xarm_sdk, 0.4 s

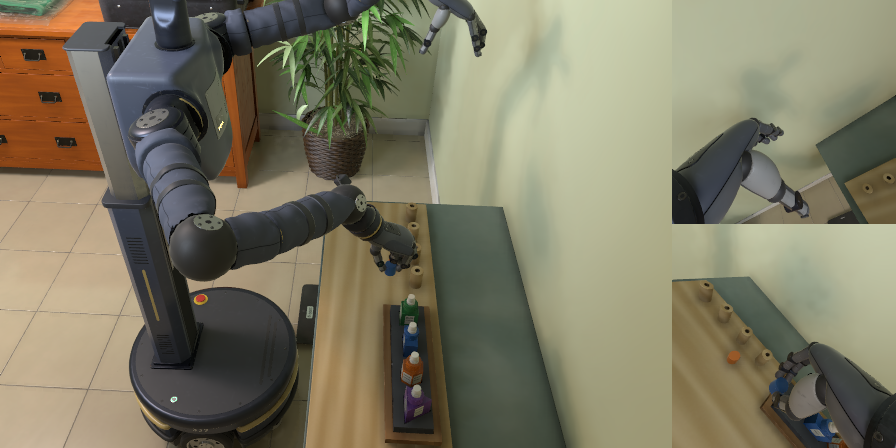R 504 -267 132, 0 0 -100, 96 26 0, 17, tips 15 31 124, 24 63 125, 6 63 125, -10 41 57, -22 41 52. L 625 76 450, 0 0 -100, -100 0 0, 96, tips 15 12 123, 21 -106 124, 4 -106 125, -13 -107 122, -28 -104 102. Base. Camera 399 -1105 985, -1 75 -66, 100 3 2
right.set_servo_cartesian([504.4, -267.1, 131.6, 180.0, 0.0, 105.3])
right.set_gripper_position(154)
right.move_thumb(14.8, 30.7, 123.7)
right.move_index(24.0, 62.9, 125.3)
right.move_middle(6.5, 63.2, 124.5)
right.move_ring(-10.2, 41.4, 56.8)
right.move_little(-21.7, 41.1, 51.6)
left.set_servo_cartesian([625.0, 75.7, 450.4, 180.0, 0.0, -90.0])
left.set_gripper_position(850)
left.move_thumb(15.1, 12.0, 123.1)
left.move_index(21.1, -105.7, 124.2)
left.move_middle(4.0, -106.2, 125.3)
left.move_ring(-12.5, -106.9, 121.5)
left.move_little(-28.1, -104.4, 102.2)
base.move(0.0, 0.0, 0.0)

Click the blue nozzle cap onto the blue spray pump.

right.set_servo_cartesian([526.6, -354.6, 166.5, 179.9, -0.1, 99.6])
right.set_gripper_position(16)
right.move_thumb(16.2, 41.7, 120.8)
right.move_index(23.1, 55.8, 123.1)
right.move_middle(6.5, 59.2, 123.5)
right.move_ring(-10.2, 43.6, 55.6)
right.move_little(-21.7, 42.1, 50.6)
left.set_servo_cartesian([625.1, 76.0, 450.4, 180.0, 0.0, -90.0])
base.move(0.1, 0.0, 0.0)
